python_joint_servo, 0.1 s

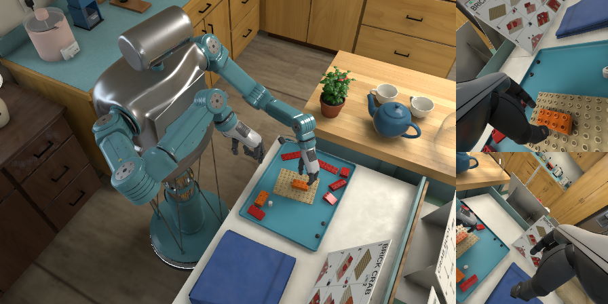R joints 115 32 -80 116 -100 93 -105, 436 -77 1227, -2 -1 -100, 99 15 -2, 43, tips 15 7 126, 16 86 127, 6 44 73. L joints 35 21 -25 88 39 -73 -5, 539 165 891, -8 -5 -100, -86 50 4, 24, tips 15 -19 124, 16 -72 125, 6 -43 73. Torso joints 366. Base. Camera 822 -668 2130, -38 49 -78, 83 56 -6
right.servo_j([2.005, 0.554, -1.399, 2.021, -1.753, 1.618, -1.829])
right.gripper.move(0.043)
right.move_thumb(0.015, 0.007, 0.126)
right.move_index(0.016, 0.086, 0.127)
right.move_middle(0.006, 0.044, 0.073)
left.servo_j([0.606, 0.359, -0.432, 1.533, 0.674, -1.278, -0.092])
left.gripper.move(0.024)
left.move_thumb(0.015, -0.019, 0.124)
left.move_index(0.016, -0.072, 0.125)
left.move_middle(0.006, -0.043, 0.073)
torso.move(0.366)
base.move(0.000, 0.000, 0.000)

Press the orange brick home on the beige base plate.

right.servo_j([1.920, 0.489, -1.458, 2.054, -1.856, 1.558, -1.765])
right.gripper.move(0.054)
right.move_thumb(0.015, -0.001, 0.124)
right.move_index(0.016, 0.094, 0.125)
left.servo_j([0.661, 0.385, -0.447, 1.435, 0.921, -1.311, -0.392])
left.gripper.move(0.029)
left.move_thumb(0.015, -0.017, 0.124)
left.move_index(0.015, -0.077, 0.125)
